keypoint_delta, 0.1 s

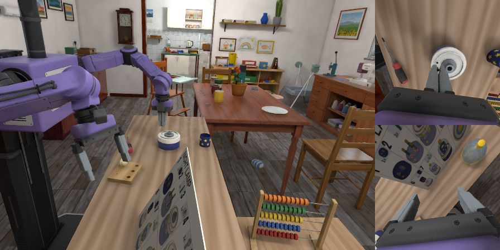R -186 326 516, 31 94 -16, -65 9 -76, 94. L -106 432 1090, 0 100 0, 99 0 -14, 7. Base. Camera 1328, 2 37 93, 100 -5 0

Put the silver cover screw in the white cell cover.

R500500500 L500521500494500501506500499
